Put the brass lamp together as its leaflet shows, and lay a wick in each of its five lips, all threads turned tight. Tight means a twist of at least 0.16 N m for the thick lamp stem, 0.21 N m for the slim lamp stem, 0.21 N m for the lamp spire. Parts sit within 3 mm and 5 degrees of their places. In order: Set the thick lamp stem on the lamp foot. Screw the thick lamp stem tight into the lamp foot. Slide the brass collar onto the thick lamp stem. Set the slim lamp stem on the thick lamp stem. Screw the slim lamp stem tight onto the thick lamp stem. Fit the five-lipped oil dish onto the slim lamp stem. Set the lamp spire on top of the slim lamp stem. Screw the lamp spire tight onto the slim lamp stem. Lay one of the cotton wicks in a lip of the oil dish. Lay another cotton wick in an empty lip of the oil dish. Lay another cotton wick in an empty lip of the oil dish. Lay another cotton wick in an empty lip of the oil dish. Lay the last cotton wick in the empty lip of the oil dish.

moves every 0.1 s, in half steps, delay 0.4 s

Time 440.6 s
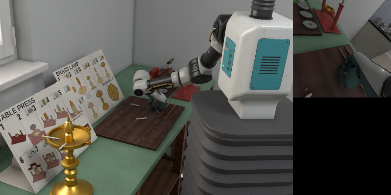C525 R519709663495599510597502526000t517538607i519555608m506544574r490540566l479539559e561632610

Rm500500497l501500497
Rt500503499m500500497r500500497l501501498
Ri500496498m500500497l501501498
R501494497m500500497r500500497l500500498
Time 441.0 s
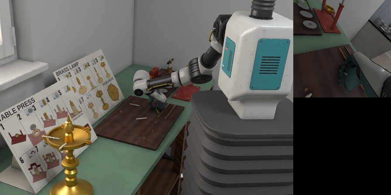C525 R519709663495599509597502526000t517537606i519553607m506544573r490540565l479539559e561632610

R501476497m500500497r500500497l500500498
R496458497500498500500
R479444491500494500500m500500497r499501498l500501498
R458442482499490498500
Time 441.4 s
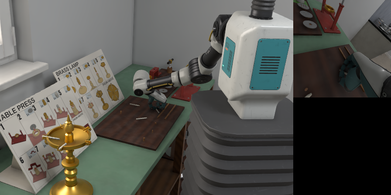C525 R519709663495599510597502526000t518537606i519553608m506544569r490540561l479540555e561632610

R432450474499482498500
R413462468497478499500
R405468466497476499500r500502499l500501500
R403468463500474500500
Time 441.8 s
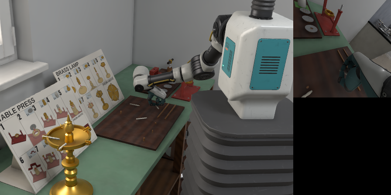C525 R517701663495599510596503528000t518537606i519553608m506544566r490540559l479540553e563628614

R407466458500474500500
R414466454500474500500
R418464448500472500500
R421464441497472499500
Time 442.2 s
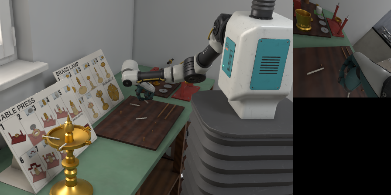C525 R500693657494600507591503542000t518537606i519553608m506544565r490541558l478541552e552631608

R425464437497472499500
R425464432500472500500
R431466431500472500500
R435464429499472498500
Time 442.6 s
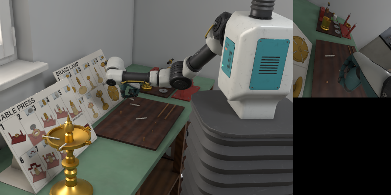C525 R481686647493600505580502559000t518537606i519553608m506544565r490543557l478542552e538634597

R441466432499474498500
R450470439498478501500
R462476448498482501500
R473480460500486500500
